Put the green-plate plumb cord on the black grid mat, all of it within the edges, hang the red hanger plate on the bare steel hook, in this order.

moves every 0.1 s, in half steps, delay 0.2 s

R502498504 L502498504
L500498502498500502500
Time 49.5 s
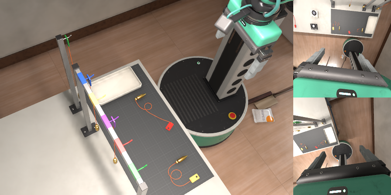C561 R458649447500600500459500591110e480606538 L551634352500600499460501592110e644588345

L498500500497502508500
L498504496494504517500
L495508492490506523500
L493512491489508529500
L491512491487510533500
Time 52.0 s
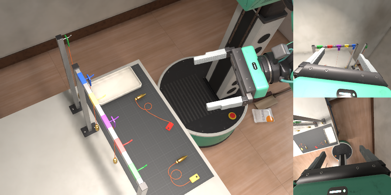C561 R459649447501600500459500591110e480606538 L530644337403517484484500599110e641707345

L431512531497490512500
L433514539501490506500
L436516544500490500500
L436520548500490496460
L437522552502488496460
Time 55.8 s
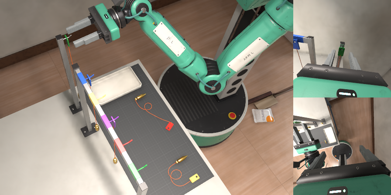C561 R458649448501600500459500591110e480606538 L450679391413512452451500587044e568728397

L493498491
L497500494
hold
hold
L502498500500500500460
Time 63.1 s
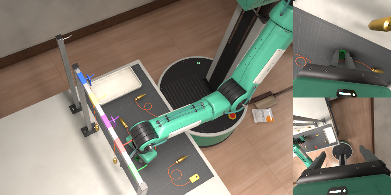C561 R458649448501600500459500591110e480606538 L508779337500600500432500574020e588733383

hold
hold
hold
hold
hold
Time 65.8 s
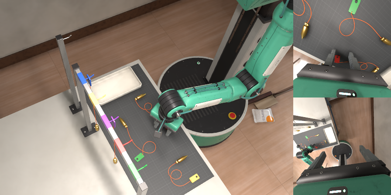C561 R458649448501600500459500591110e480606538 L532775366500600499418500557044e612746405

L507502505
hold
hold
hold
L502498502500498500489
L506500503
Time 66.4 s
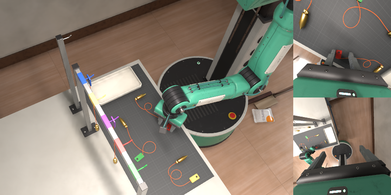C561 R458649448501600500459500591110e480606538 L534776368500600500417500556044e614746407

L508502503
L508502503
L508502503
L510504503500498502500
L510504503
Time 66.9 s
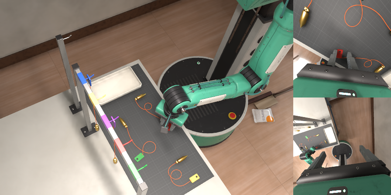C561 R458649448501600500459500591110e480606538 L535776369500600500416500555033e615746408

L509504505
L507502505
L508502503500498500500
L508504501
L504508502
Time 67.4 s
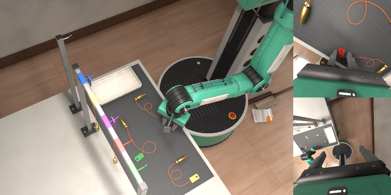C561 R458649448501600500459500591110e480606538 L537777370500600500416500554033e618747410

L502508502
L502508502
L502510502
L502498500
hold
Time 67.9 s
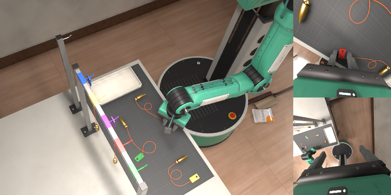C561 R458649448501600500459500591110e480606538 L538779370500600500416500554033e619747410

L500498500
hold
hold
hold
L502498502500500500467
hold
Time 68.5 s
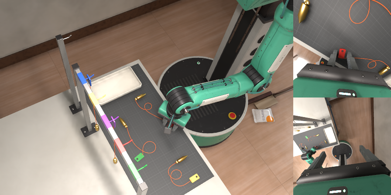C561 R458649448501600500459500591110e480606538 L538779370500600500416500554033e618747410

L502500502
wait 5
L500492500
L500480502
L495458507
L491442513
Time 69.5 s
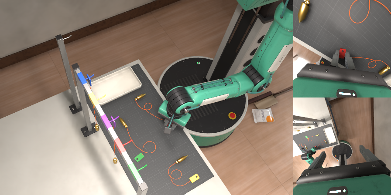C561 R458649448501600500459500591110e480606538 L537778370500600500416500554020e618747410

L487446515498502500500
L487456515498504500500
L485460515498504502500e499490446
L488464517e523478385
L490462519498504502500e520468373
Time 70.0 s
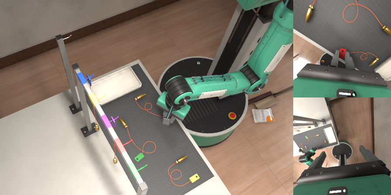C561 R458649448501600500459500591110e480606538 L534766374499600499416500555020e614746405

L481442528496508504500e497454368
L470420539495512507500e470438362
L466412544495514507500e451426370
L464410546495514507500e435420388
L464412546493514507500e425416407
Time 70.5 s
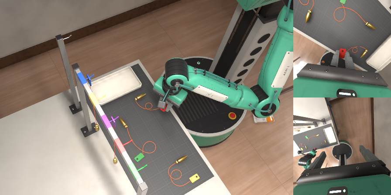C561 R459649448501600500459500591110e480606538 L527750381495600493421500561020e612732370

L466410546493514507500e418414422
L466410544493514509500e414412438
L464410544493514509500e413410448
L464410544493514509500e412408460
L466408542493514509500e415406470
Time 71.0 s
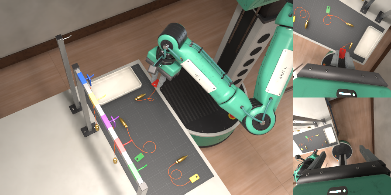C561 R458649448501600500459500591110e480606538 L517727392487598486429500570020e590710351

L471408535493514509500e427400473
L480410526493514509500e443392469
L489412515493514509500e460382464
L497412508493514509500e473380467
L500416504495514511500e487390473
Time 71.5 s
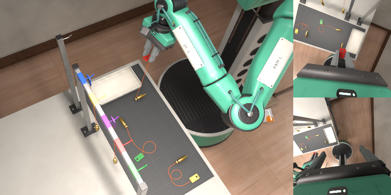C561 R458649448501600500459500591110e480606538 L509703401477595481439501579020e573682342

L502424504495512511500e498404476
L502436502493512511500e502418482
L496446500491510513500e505430485
L484460500490508517500e503442492
L468470497488504521500e496452500
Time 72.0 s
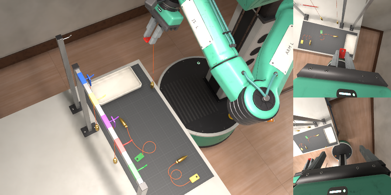C561 R458649448501600500459500591110e480606538 L509683402465591479448500586020e572657337

L449482493486502525500e492474503
L431488491485502528500
L416494488485500528500
L408492487485500530500
L408494487485500530500e474508519
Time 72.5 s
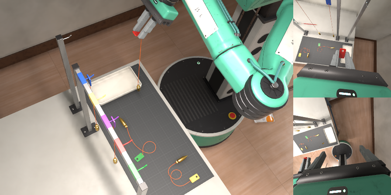C561 R458649448501600500459500591110e480606538 L495677400446578469451500587020e568651338

L410494489485502530500e476508518
L419496490485502530500e476520518
L427498491485500528500e477528516
L437496490485500528500
L445492491485500528500
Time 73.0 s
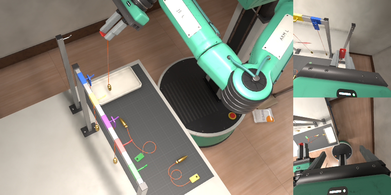C561 R459649448501600500459500591110e480607538 L471677396429557460451500587020e562654343

L455498494486502525500
L464498498490502519500
L472498497493500513500
L478498496
L488498499
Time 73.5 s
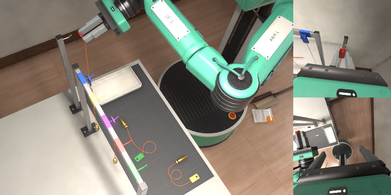C561 R458649448501600500459500591110e480606538 L458676394419536454451500587020e558658346

L496498500
L500498502500500502500
hold
hold
hold
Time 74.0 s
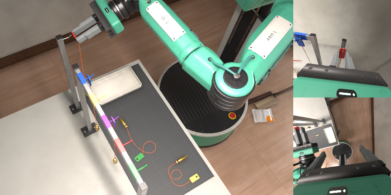C561 R458649448501600500459500591110e480606538 L455676393418534454451500587020e558659347

hold
hold
hold
hold
hold
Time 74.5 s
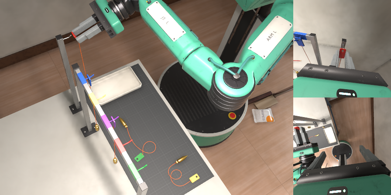C561 R458649448501600500459500591110e480606538 L455676393418534454451500587020e558659347

hold
hold
hold
hold
hold
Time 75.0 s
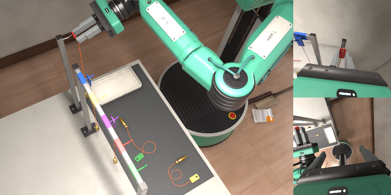C561 R458649448501600500459500591110e480606538 L455676393418534454451500587020e558659347

hold
hold
hold
hold
hold
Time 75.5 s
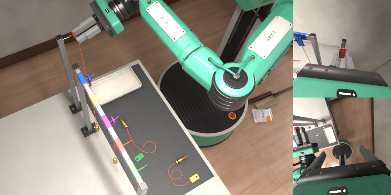C561 R458649448501600500459500591110e480606538 L455676393418534454451500587020e558659347

hold
hold
hold
hold
hold
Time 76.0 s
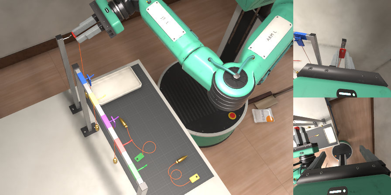C561 R458649448501600500459500591110e480606538 L455676393418534454451500587020e558659347

hold
hold
hold
hold
hold
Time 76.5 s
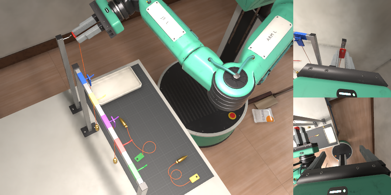C561 R458649448501600500459500591110e480606538 L455676393418534454451500587020e558659347

hold
hold
hold
hold
hold
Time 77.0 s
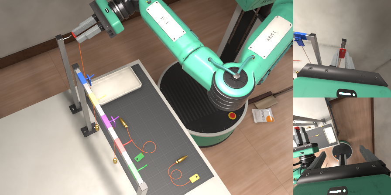C561 R458649448501600500459500591110e480606538 L455676393418534454451500587020e558659347

hold
hold
hold
hold
hold
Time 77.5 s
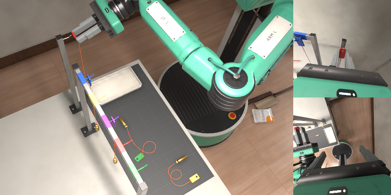C561 R458649448501600500459500591110e480606538 L455676393418534454451500587020e558659347

hold
hold
hold
hold
hold
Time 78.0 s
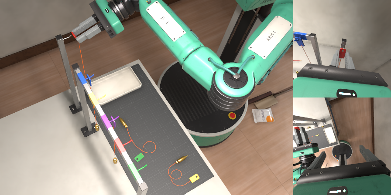C561 R458649448501600500459500591110e480606538 L455676393418534454451500587020e558659347

hold
hold
hold
hold
hold
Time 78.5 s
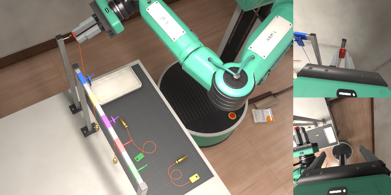C561 R458649448501600500459500591110e480606538 L455676393418534454451500587020e558659347

hold
L500494500
L498492500
L496494500
L496496498e496490502
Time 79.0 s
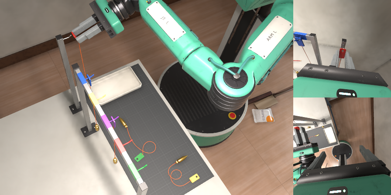C561 R458649448501600500459500591110e480606538 L454676393418534454451500587020e557658347

L494500497498500502500e498496502
L494502497
L496504496496500504500
L496504496495500507500
L496502496495500509500
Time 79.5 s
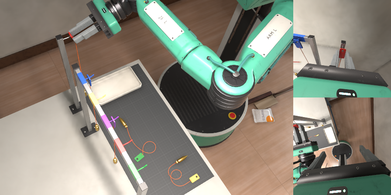C561 R458649448501600500459500591110e480605539 L452676392418533453451500587020e557658347

L494502497495500513500
L494500497493500515500
L494500497491500515500
L494500497491500515500
L496500496491502515500
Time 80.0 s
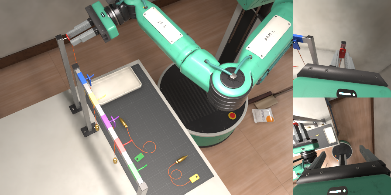C561 R458649448501600500459500591110e480605539 L450677391415522452451500587020e557661348

hold
L500498500498500502500
hold
hold
hold
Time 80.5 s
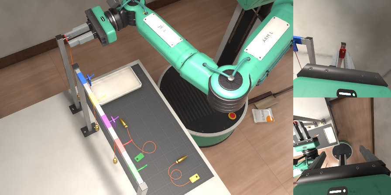C561 R458649448501600500459500591110e480606539 L449677390414512451451500587020e557663348

hold
hold
hold
hold
hold
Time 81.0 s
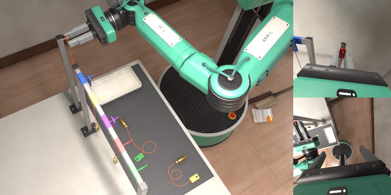C561 R458649448501600500459500591110e480606538 L449677390414512451451500587020e557663348

hold
hold
hold
hold
hold
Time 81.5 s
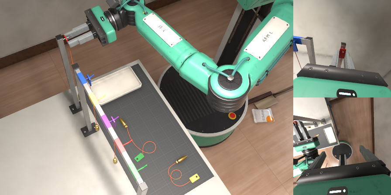C561 R458649448501600500459500591110e480606538 L449677390414512451451500587020e557663348

hold
hold
hold
hold
hold
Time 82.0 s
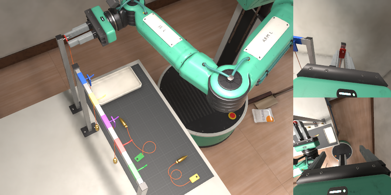C561 R458649448501600500459500591110e480606538 L449677390414512451451500587020e557663348

hold
hold
hold
hold
hold
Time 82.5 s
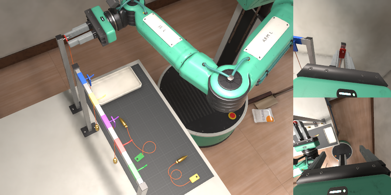C561 R458649448501600500459500591110e480606538 L449677390414512451451500587020e557663348

hold
hold
hold
hold
hold
